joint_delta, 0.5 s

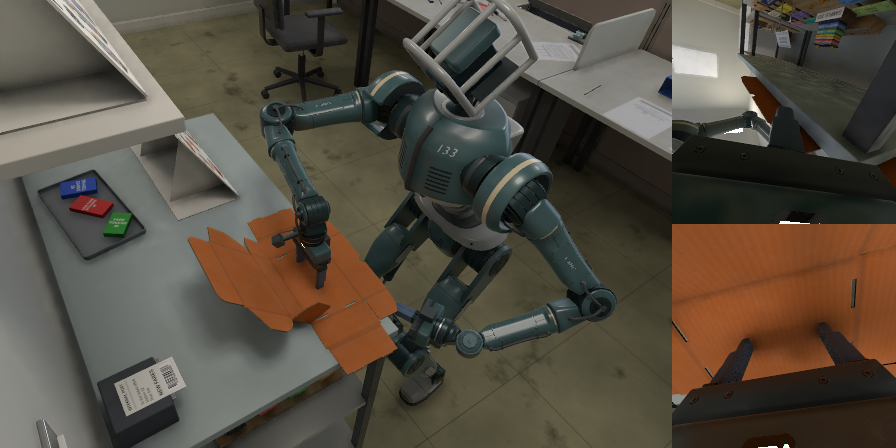R joints 86 21 -99 101 83 -80 83, 415 -33 15, 1 0 -100, -5 -100 0, 90. L joints -34 43 -9 114 138 -44 64, 279 143 -26, 41 -91 -4, 91 41 1, 0. Torso joints 324. Base. Camera 877 647 983, -44 -57 -70, -82 56 7

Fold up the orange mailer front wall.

R491501493498493508503501 L559491430520454567545501 B500500500
